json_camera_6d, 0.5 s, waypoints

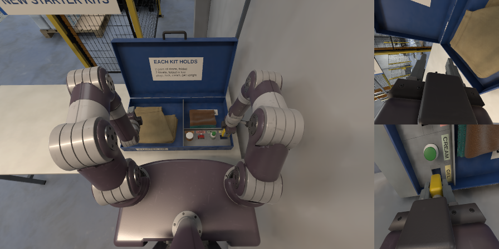R 238 47 918, 0 48 88, -1 -88 48, 30. L -284 -59 795, -22 -51 83, 12 83 55, 51. Base. Head 0 62. Camera 1745, 0 -47 -88
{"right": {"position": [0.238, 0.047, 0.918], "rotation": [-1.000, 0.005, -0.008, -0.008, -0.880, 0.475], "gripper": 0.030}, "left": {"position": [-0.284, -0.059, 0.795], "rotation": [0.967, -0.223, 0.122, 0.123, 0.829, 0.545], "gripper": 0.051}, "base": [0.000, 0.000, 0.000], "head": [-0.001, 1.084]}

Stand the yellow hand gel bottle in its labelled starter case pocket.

{"right": {"position": [0.238, 0.059, 0.940], "rotation": [-1.000, 0.005, -0.007, -0.008, -0.881, 0.473], "gripper": 0.022}, "left": {"position": [-0.285, -0.059, 0.795], "rotation": [0.967, -0.223, 0.122, 0.123, 0.830, 0.545], "gripper": 0.051}, "base": [0.000, 0.000, 0.000], "head": [-0.002, 1.084]}
